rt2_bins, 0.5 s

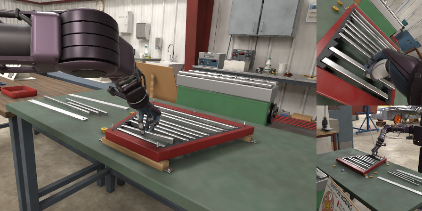R 611 -106 61, 0 1 -100, 98 18 0, 7, tips 12 29 105, 21 48 106, 5 50 105, -9 36 47, -18 35 43. Base. Camera 212 -644 335, 61 74 -27, 78 -62 7

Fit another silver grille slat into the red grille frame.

0 127 126 121 128 128 128 255 128 128 128 128 128 128 128 128 128 128 128 128 128 128 128 128 128 128
